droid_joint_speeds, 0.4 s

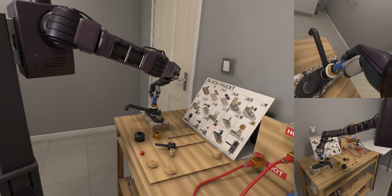R joints 68 20 -78 50 110 -66 -76, 565 -36 159, -1 3 -100, -7 100 4, 18, tips 13 25 104, 18 55 105, 3 57 105, -11 51 102, -23 52 92. Torso joints 836. Base. Camera -127 -720 474, 64 70 -31, 74 -67 3

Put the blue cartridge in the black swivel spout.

[-0.03, -0.03, 0.01, -0.07, 0.00, 0.00, -0.07, 0.96, 0.000, 0.000, 0.000, 0.000, 0.000, 0.000, 0.000, 0.000, 0.000, 0.000, 0.000, 0.000, 0.000, 0.000, 0.000, 0.000, 0.000, 0.000, 0.000]
